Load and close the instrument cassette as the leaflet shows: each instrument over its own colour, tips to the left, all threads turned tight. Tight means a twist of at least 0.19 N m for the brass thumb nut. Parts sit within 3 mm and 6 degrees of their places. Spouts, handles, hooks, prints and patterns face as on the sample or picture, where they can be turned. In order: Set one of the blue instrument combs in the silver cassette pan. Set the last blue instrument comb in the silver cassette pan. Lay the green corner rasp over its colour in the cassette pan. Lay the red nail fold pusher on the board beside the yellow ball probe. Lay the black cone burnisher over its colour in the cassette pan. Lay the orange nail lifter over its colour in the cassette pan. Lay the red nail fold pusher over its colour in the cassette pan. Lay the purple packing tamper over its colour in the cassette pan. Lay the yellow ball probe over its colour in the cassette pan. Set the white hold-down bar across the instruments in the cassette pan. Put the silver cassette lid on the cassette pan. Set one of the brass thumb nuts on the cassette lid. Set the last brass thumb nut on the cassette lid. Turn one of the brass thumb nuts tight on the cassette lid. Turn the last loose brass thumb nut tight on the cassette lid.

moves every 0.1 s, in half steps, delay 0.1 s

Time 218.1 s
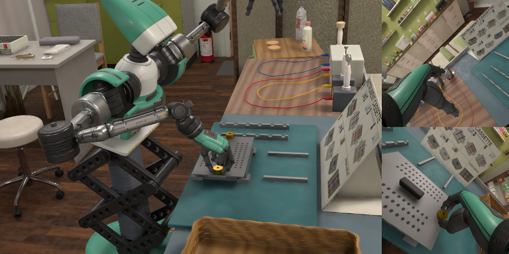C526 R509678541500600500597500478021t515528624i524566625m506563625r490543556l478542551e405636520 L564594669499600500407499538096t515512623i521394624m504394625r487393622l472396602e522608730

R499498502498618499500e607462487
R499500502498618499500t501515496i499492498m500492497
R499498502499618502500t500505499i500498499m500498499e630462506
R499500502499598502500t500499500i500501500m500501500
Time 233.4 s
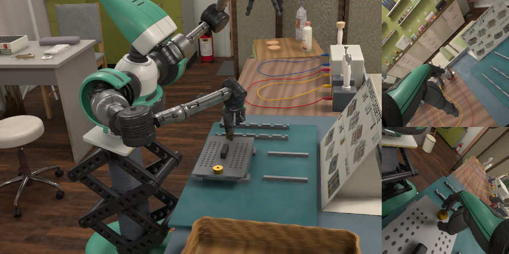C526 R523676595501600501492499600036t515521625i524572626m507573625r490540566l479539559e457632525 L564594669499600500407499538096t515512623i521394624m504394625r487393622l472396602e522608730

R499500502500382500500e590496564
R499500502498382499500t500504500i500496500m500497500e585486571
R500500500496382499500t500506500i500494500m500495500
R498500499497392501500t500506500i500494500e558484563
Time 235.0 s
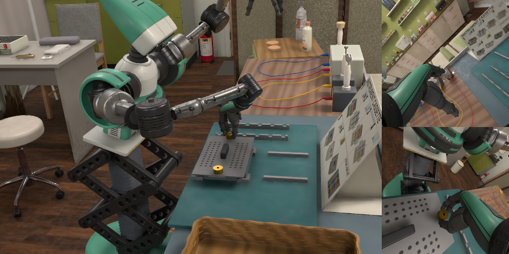C526 R523676595501600500461500592022t514528624i524565626m506564625r490540561l479540555e468630533 L564594669499600500407499538096t515512623i521394624m504394625r487393622l472396602e522608730

R501500496501618498500r500501497l500500498
R501500496501614498500i497486495m499490496r500501497l500501498e418470468
R501500498501606498500
R501500498501600498500e446452491 Le500502500
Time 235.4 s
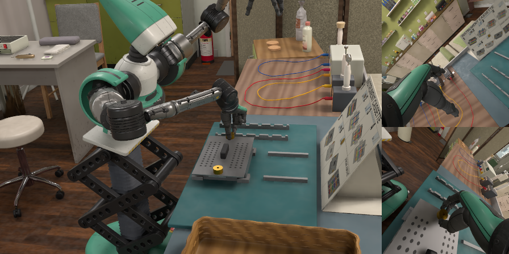C526 R523676595500600499539500592021t515528625i524565626m506564625r490541558l479540552e451626524 L564594669499600500407499538096t515512623i521394624m504394625r487393622l472396602e522608730

R501500498501596498500t503523492r500501499l500501499
R501500496501592498500
R501500498500592500500
R501500498500594500500r500501499e522484510
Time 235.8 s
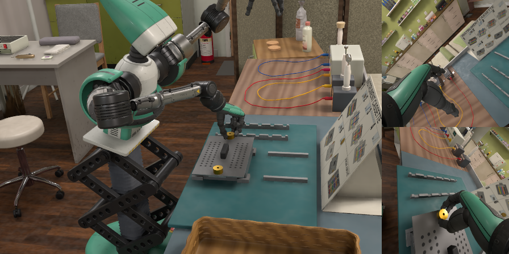C526 R523677595501600500587500549021t516528625i524565626m506564625r490542557l478541551e443617523 L564594669499600500407499538096t515512623i521394624m504394625r487393622l472396602e522608730

R501500498500598500500
R501500498500606500500
R501500498498612499500
R501500498498618499500e595460568
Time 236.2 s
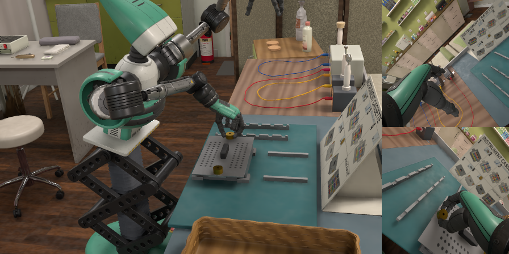C526 R523677594500600500598500482021t516528625i524565626m506564625r490543556l478542551e451613527 L564594669499600500407499538096t515512623i521394624m504394625r487393622l472396602e522608730

R501500498500620500500t501517495i498490497m500494498
R501500498500620500500t500505499i500497500m500498500e587474582
R501500498500598500500t501500500i500501500m500501500
R501500498497520501500t501500500i500502500m500502500
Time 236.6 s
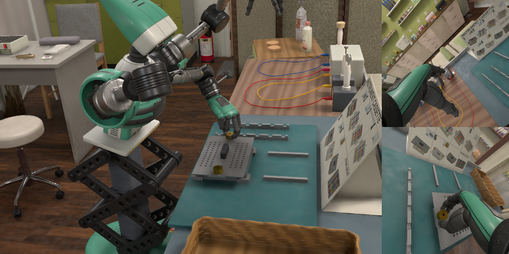C526 R523677594500600500555500417023t515525625i524564626m506563625r490543556l478542551e469607541 L564594669499600500407499538096t515512623i521394624m504394625r487393622l472396602e522608730

R499502497499438502500t501500500i500503500m500503500
R499500497501392503500t501499500i500504500m500503500e422512427
R499500497501382503500t499496499i500507500m500506500r500499502l500499501
R500500500500380500500m500506500r500499504l500499504
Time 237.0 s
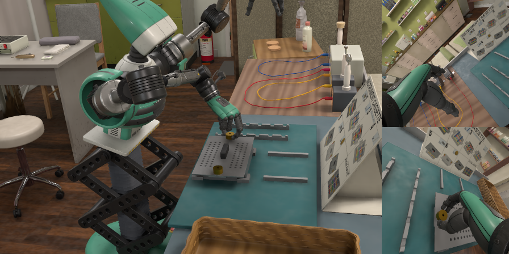C526 R523677594499600499583500444029t517523625i524568626m506567625r490542556l478541551e465608538 L564594669499600500407499538096t515512623i521394624m504394625r487393622l472396602e522608730

R500502500500382500500l500499503e405546432
R499500502502388501500t499500500i500501500r500499506l501499505
R499498502502394501500l500500503
R502498501503400499500r500499505l500500503e461534478
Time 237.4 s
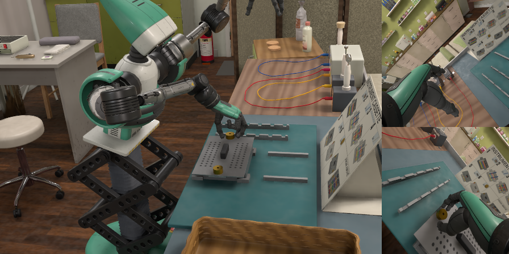C526 R523677594499600498598501518037t515520624i524573626m506572625r490541562l478540556e448615525 L564594669499600500407499538096t515512623i521394624m504394625r487393622l472396602e522608730

R502500501503404499500t500501500i500499500r500500502l500500502
R504498501504404499500r500500502l501499503e505544491
R501500503504400499500l501500501e527570495
R502498501504394501500l501500501
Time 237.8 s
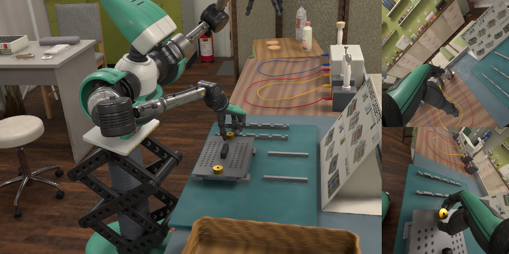C526 R523677594501600498565501576036t515521624i524572626m506572625r490540565l479539559e444622522 L564594669499600500407499538096t515512623i521394624m504394625r487393622l472396602e522608731

R502498501502388501500
R501496503502384501500l500499501
R499500504502382501500e588516544
R499500504500382500500
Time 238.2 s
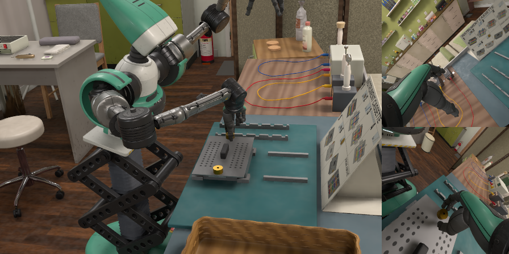C526 R523676595501600500494500600036t515521624i524572626m506572625r490540566l479539560e456633525 L564594669499600500407499538096t515512623i521394624m504394625r487393622l472396602e522608730

R501500503500382500500e588496563
R499500502500382500500t500503500i500496500m500498500e582490568
R499498502498382499500t500505500i500494500m500495500
R499500502498390499500i500494500e560484564
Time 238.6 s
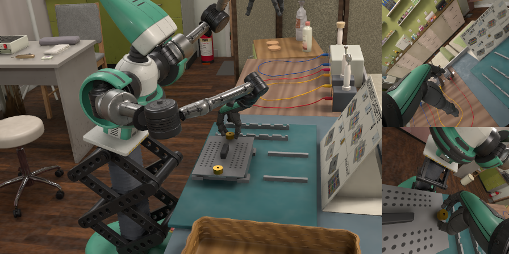C526 R523676595501600502423499564033t515522624i524570626m506571625r490540566l479539560e473633537 L564594669499600500407499538096t515512623i521394624m504394625r487393622l472396602e522608730

R499498502498428499500t500504500i500494500m500495500
Rt500499500m500495500
Ri499499499
R501500498498500499500m500495500
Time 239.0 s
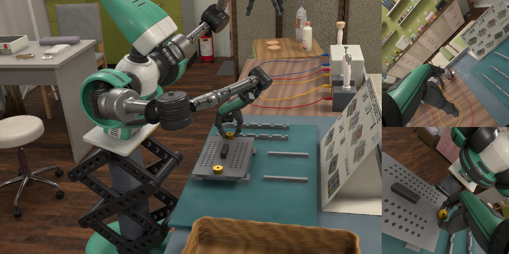C526 R523676596500600502404500527026t515524625i524565626m506565625r490540566l479539560e481631545 L564594669499600500407499538096t515512623i521394624m504394625r487393622l472396602e522608730

Rt500507499i499494499m500498499l500500499
Rt501515497i499490498m500495498r500500497l500500498
R503500499500524500500t502522494i499486497m500491496l501500497
R501500498500566500500t502523493i498485495m500490495r500500497e470498466
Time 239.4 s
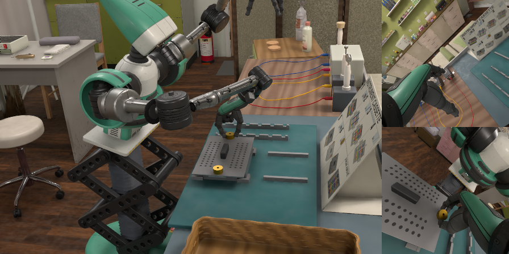C526 R523676595501600502404500527023t515526624i524565626m506564625r490540564l479539559e481631545 L564594669499600500407499538096t515512623i521394624m504394625r487393622l472396602e522608730

R501500496500600500500i497484495m500489495r500500497l501501497
R501500496500616500500e432494435
R501500496500620500500t504522493r500500497l500500498
R501500496500620500500r499500497l500500498
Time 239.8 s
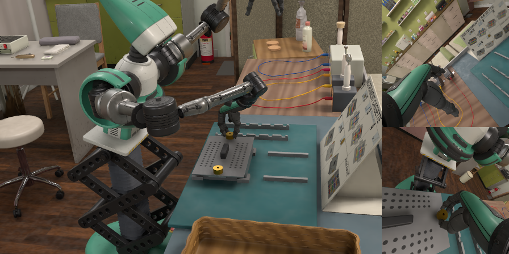C526 R523676595501600501441500581022t514527624i524564626m507564625r491540561l479540555e473631536 L564594669499600500407499538096t515512623i521394624m504394625r487393622l472396602e522608730

R501500496501620498500e408488443
R499500496501620498500m499490496r500501497l500501498
R499500496501616498500
R499500496501608498500e428468476
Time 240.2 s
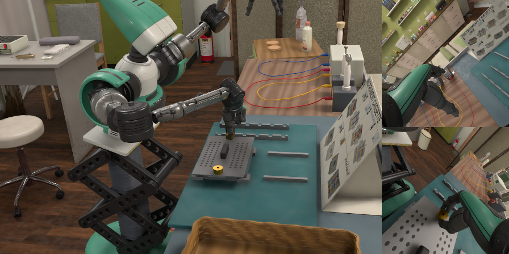C526 R524676595501600499519500598022t515527624i524565626m506563625r490541558l479540553e455628525 L564594669499600500407499538096t515512623i521394624m504394625r487393622l472396602e522608730

R499500496501602498500r499501499l500501499e443452488
R499500497501596498500
R499500497501594498500
R499500497501594498500m500491497r500501499l500501499
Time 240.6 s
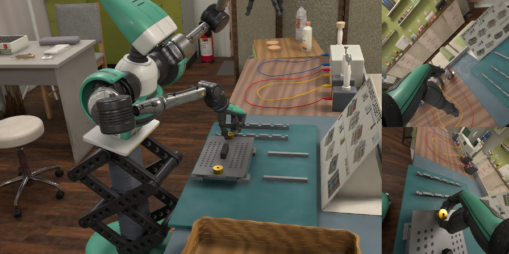C526 R524677595501600499577500564021t515527624i524565626m506563625r490542557l478541552e444621522 L564594669499600500407499538096t515512623i521394624m504394625r487393622l472396602e522608730

R499500497500596500500e522486510
R498500499500600500500
R498500499500608500500
R498500499500614500500e587462555
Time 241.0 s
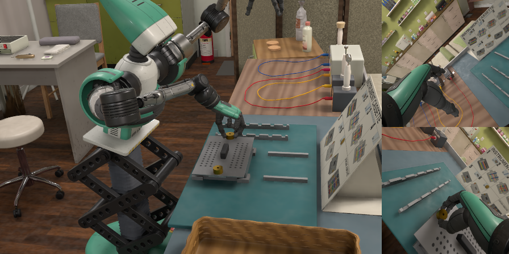C526 R523677594500600499600500502021t516527624i524565626m506563625r490542556l478542551e447617524 L564594669499600500407499538096t515512623i521394624m504394625r487393622l472396602e522608730

R500500500500618500500
R500500500500618500500t502516496i498488497m500494498e594466576
R500500500500618500500t501505499i500497499m500499499
R497500501498598499500t501500500i500501500m500501500e565474572
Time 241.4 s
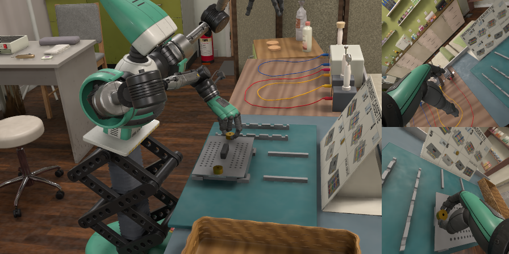C526 R523677594500600500571500429022t515526624i524564626m506563625r490542556l478542551e465610536 L564594669499600500407499538096t515512623i521394624m504394625r487393622l472396602e522608730

R500500500499520502500t501500500i500503500m500502500e511474527
R501500498499438502500t501499500i500503500m500502500
R501500498502392501500t501499500i500503500m500502500
R499500497500384500500t500495499i500508499m500507500r500499502l500499501
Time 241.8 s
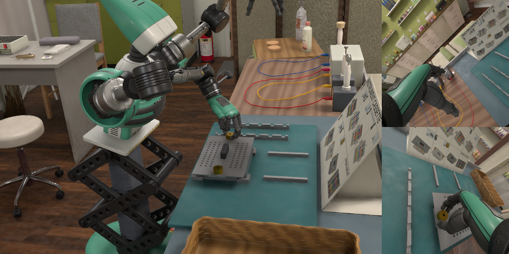C526 R523677594500600499570500429027t516524625i524567626m506565625r490542556l478542551e469606542 L564594669499600500407499538096t515512623i521394624m504394625r487393622l472396602e522608730

R501500498500382500500t499495499i500506499r500499504l501498503
R500500500500382500500m500505500l501498506
R499500502502388501500t499501500i499500500r500499506l500499504e421542453
R500498500503396499500i500499500
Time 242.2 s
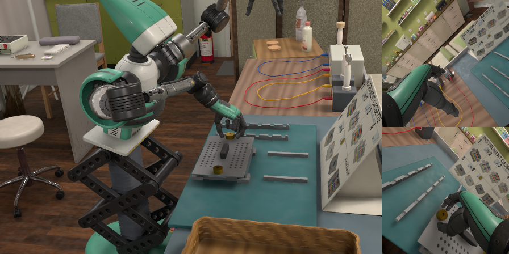C526 R523677594500600498600500501038t516519624i524573625m506572625r490541560l478540555e452614527 L564594669499600500407499538096t515512623i521394624m504394625r487393622l472396602e522608730

R502498501503402499500r500499505l500500502
R502498501503404499500r500500502
R504498501503404499500r500500502e507546492
R504498501503400499500l501500501e530566498
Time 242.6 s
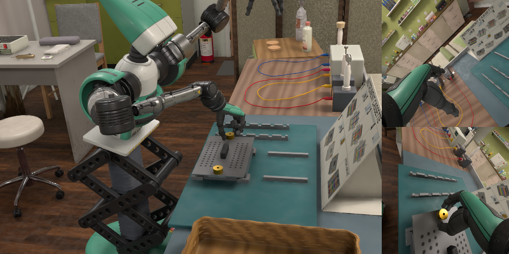C526 R523677595501600499577500564036t515521624i524572625m506572625r490540565l478540558e444621522 L564594669499600500407499538096t515512623i521394624m504394625r487393622l472396602e522608730

R502500501502394501500l501500501
R499500502502388501500
R499500502500384500500l500499501
R499500502500382500500
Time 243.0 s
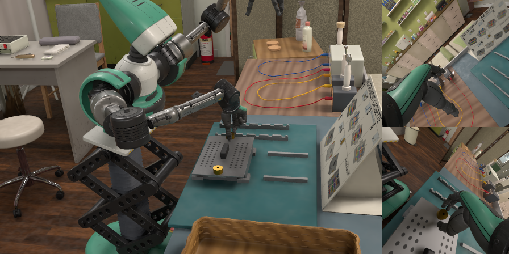C526 R524677595501600500514500599036t515521624i524572625m506572625r490540566l479540559e452632523 L564594668499600500407499538096t515512623i521394624m504394625r487393622l472396602e522608730

R499500502500382500500
R499500502500382500500e588498562
R499500502498382499500t500502500i500498500m500498500e582484568
R500498500498382499500t500504500i500496500m500495500
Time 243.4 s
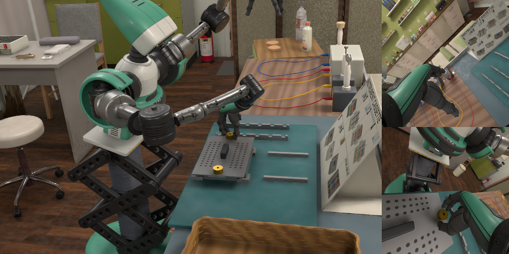C526 R523677595501600502438499578036t515521624i524572625m506572625r490540566l478539559e469635533 L564594669499600501407499538096t515512623i521394624m504394625r487393622l472396602e522608730

R497498501498390499500i500496500e559472566
R498500499496428501500t500503500i500496500m500495500
R499498497496470499500t500503500i500496500m500495500
R499500497498494499500t500503500i500496500m500495500
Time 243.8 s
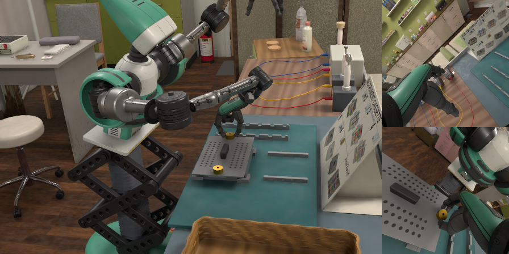C526 R523676595500600502404500527027t515525624i524568625m506566625r490540566l478539559e481631545 L564594669499600500407499538096t515512623i521394624m504394625r487393622l472396602e522608730

Rt500499500i500495500m500495500
Rt500504499i499498499m500498499
R503502499498524499500t501513497i499495498m500495497r500500498l501501498e490494488
R503502499498566499500t502522494i498492497m500492496r500500497
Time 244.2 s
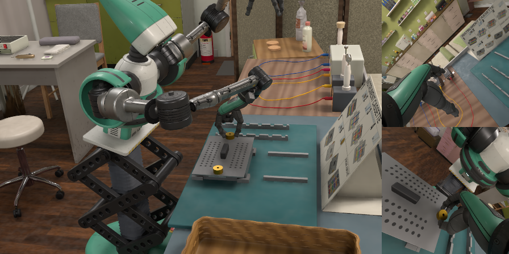C526 R523676595500600502404500527024t515525624i524565625m506564625r490540566l478539559e481631545 L564594669499600500407499538096t515512623i521394624m504394625r487393622l472396602e522608731

R501500496500602500500t502522493i498490497m500490496l501501497e446500442
R501500496500616500500i498489497r500500497
R501500498501618498500t502520494m499489496r500500497l500500498e420496433
R501500498501618498500r500500497l500500498
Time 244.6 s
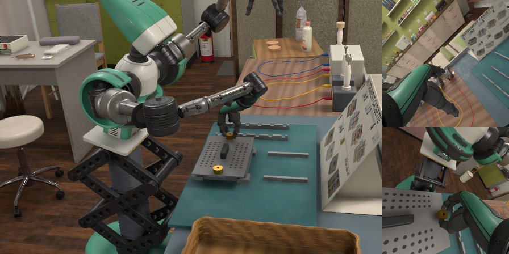C526 R523677595501600500442500581022t515528624i524566625m506564625r490540562l479540556e473631536 L564594669499600500407499538096t515512623i521394624m504394625r487393622l472396602e522608730

R501500496501620498500r500500497l500500498e408486443
R501500496503620499500
R501500496501616498500r500501497l500501498e415470465
R499500497501608498500
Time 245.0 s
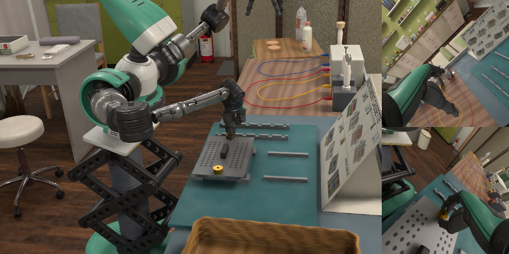C526 R524677595501600500519500598021t516528624i524566625m505563625r490540559l479540554e455628525 L564594669499600500407499538096t515512623i521394624m504394625r487393622l472396602e522608730

R499500497501600498500e446454489
R501500498501596498500t500520494r500501499l500501498
R499500497501592498500
R499500497500592500500
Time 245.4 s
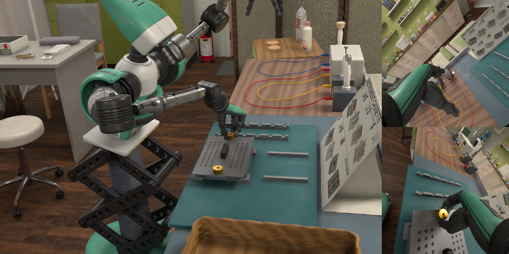C526 R523677595501600499577500563021t516528624i524566625m505563625r490541557l478541551e444620522 L564594669499600500407499538096t515512623i521394624m504394625r487393622l472396602e522608730

R501500498500594500500r499501499e522486510
R501500498500596500500
R501500498501604498500
R501500498500612500500
